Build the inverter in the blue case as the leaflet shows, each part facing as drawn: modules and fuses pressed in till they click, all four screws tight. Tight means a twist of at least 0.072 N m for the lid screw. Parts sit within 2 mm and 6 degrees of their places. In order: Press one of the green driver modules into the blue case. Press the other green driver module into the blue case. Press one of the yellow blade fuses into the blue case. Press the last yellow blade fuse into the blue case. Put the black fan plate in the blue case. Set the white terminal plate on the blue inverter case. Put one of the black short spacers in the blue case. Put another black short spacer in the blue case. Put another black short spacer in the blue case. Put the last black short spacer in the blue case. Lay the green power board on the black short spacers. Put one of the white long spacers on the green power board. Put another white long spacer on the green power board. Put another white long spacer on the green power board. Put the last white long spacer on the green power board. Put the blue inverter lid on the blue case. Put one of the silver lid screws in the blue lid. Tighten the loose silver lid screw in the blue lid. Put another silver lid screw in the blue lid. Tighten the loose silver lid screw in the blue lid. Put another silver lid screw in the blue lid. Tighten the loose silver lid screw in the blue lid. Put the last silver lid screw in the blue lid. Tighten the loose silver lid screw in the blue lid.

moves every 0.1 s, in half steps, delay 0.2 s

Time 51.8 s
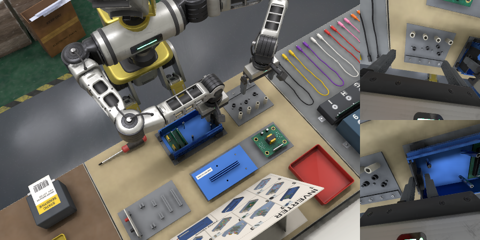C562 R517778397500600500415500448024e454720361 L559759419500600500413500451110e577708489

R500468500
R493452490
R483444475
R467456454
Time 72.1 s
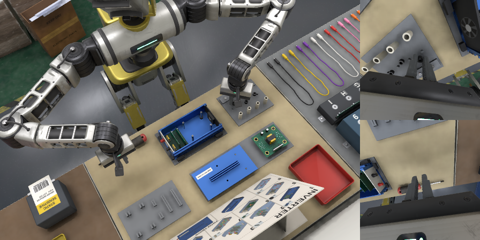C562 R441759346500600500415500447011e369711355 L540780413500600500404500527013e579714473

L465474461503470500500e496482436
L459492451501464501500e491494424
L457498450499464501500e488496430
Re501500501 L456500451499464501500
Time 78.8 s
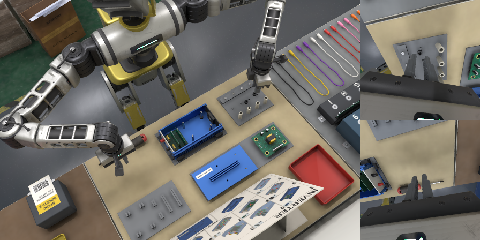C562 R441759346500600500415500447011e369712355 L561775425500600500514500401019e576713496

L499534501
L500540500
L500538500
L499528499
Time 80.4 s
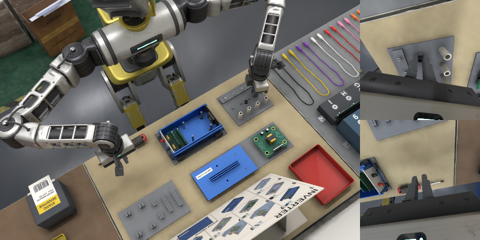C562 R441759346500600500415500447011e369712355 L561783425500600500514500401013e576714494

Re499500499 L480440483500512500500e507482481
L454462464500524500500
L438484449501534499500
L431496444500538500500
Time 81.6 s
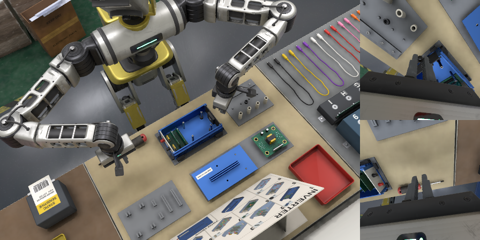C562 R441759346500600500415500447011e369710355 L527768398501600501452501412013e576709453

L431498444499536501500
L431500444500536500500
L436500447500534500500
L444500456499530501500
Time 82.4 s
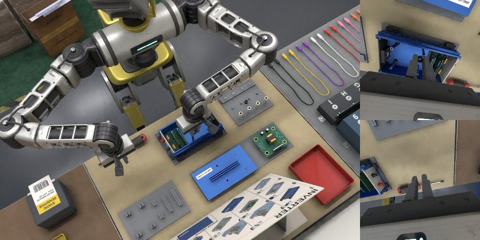C562 R441759346500600500415500447011e369712355 L500769377500600500416500445013e558710421

L500502500
hold
hold
L500502500
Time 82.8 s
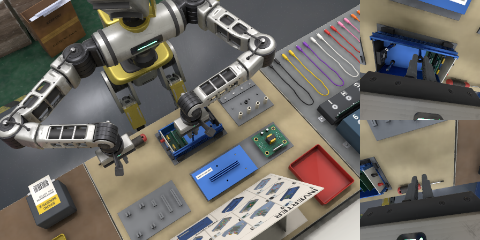C562 R441759346500600500415500447011e369712355 L499770376500600500415500447013e556710420

L500506500
L500508500
L500510500
L500510500
L500508500
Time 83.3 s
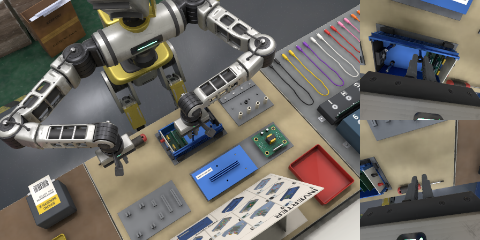C562 R441759346500600500415500447011e369712355 L499771376500600501415500447013e556711420

hold
hold
hold
L500518500
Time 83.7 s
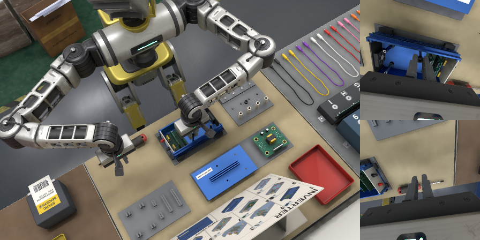C562 R441759346500600500415500447011e369712355 L499773376500600501415500447013e556712420

L500536500
L500544500
L500540500
L500530500
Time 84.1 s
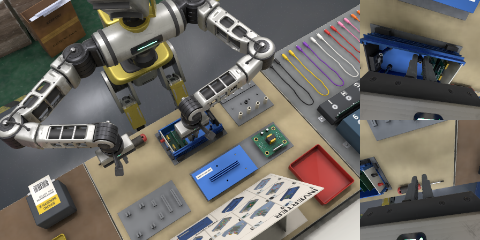C562 R441759346500600500415500447011e369712355 L499778376500600501415500447013e556714419

L500520500
L500510500
hold
hold
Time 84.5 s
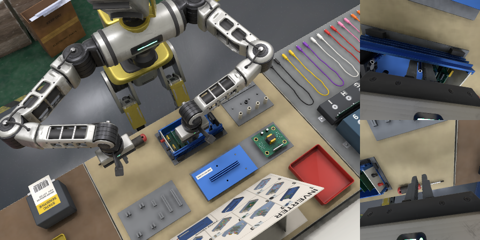C562 R441759346500600500415500447011e369712355 L499784376500600501415500447013e556717419

L500500500500502500515
L500500500500502500506
hold
hold
hold
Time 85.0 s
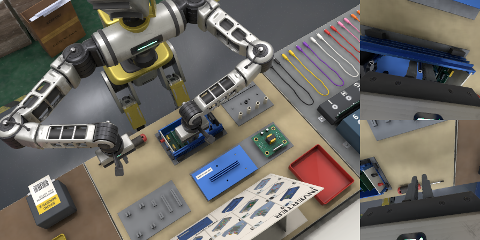C562 R441759346500600500415500447011e369712355 L499784376500600500415500447013e556718419

hold
L500496500
L500478500
L500458500
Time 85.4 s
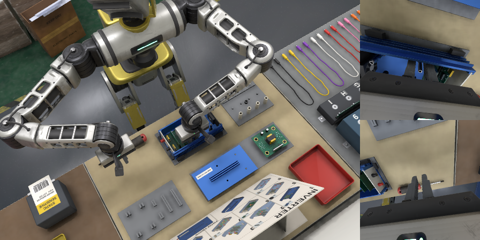C562 R441759346500600500415500447011e369712355 L499784376500600500415500447019e556718419

L501440501500498500500
L507434507500494500500
L522448518500484500500
L540472529500472500500
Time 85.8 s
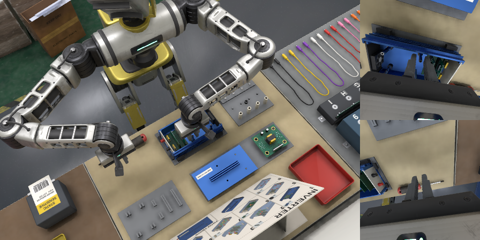C562 R441759346500600500415500447011e369712355 L499774376500600500416500446019e556713420

L548490535500466500500
L548498538500464500500
L548502538500462500500
L550504538500464500500
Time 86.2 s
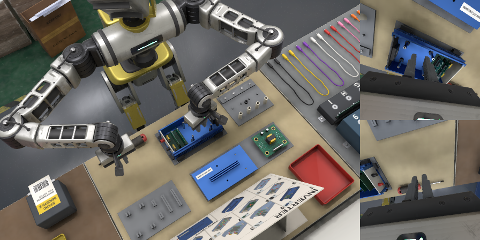C562 R441759346500600500415500447011e369712355 L508768383500600500429500430019e563710427

L550504538503464500500
L548502538503464500500
L548502538500464500500e524496556
L549502537500464500500e524492562
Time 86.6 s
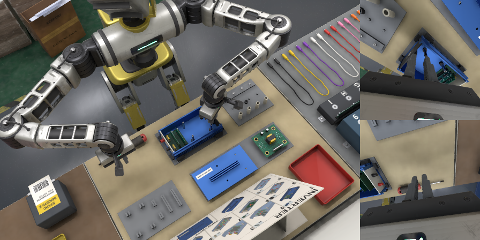C562 R441759346500600500415500447011e369712355 L518769390500600500448500414019e571710439

L549502537500464500500
L549502539501464499500
L549500539501464499500
L549502537500464500500
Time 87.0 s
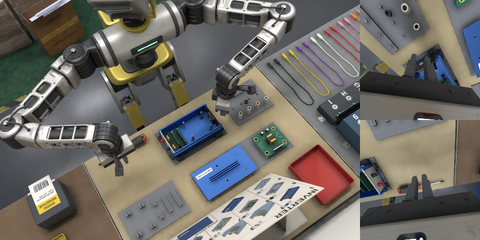C562 R441759346500600500415500447011e369713355 L530769399500600500477500403019e576710453

L549502537500464500500
L549502537500464500500
L548502538501464499500
L546504536501466499500
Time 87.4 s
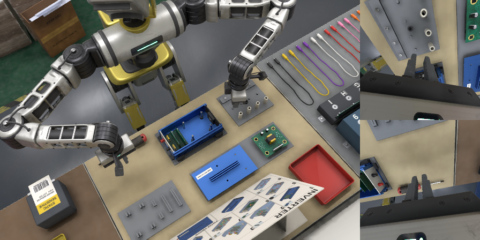C562 R441759346500600500415500447011e369712355 L541769408500600500505500400019e579711467

L542510532500470500500
L534516526500476500500
L519520515500486500500
L508522506500494500500
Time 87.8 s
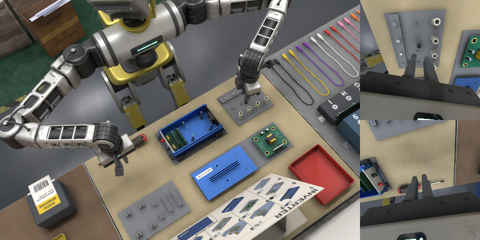C562 R441759346500600500415500447011e369712355 L550771415500600500529500404019e579712480

L501516501
L500506500
hold
hold
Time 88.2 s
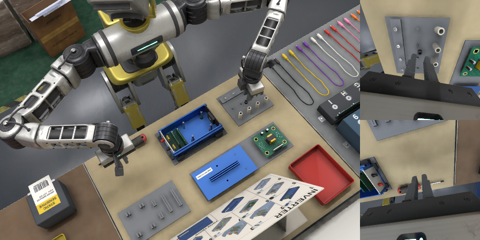C562 R441759346500600500415500447011e369712355 L552775416500600500534500406019e578714484

L500516500
L500534500e500502494
L500540500
L500538500
L500528500500498500500
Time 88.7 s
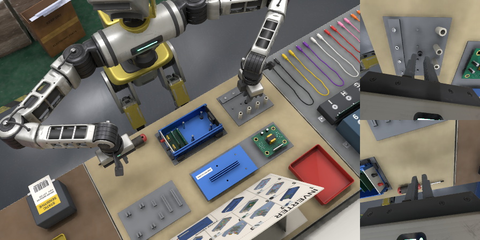C562 R441759346500600500415500447011e369712355 L552778416500600500534500406019e578714483

L500516500
L500506500
hold
L500500500500500500481
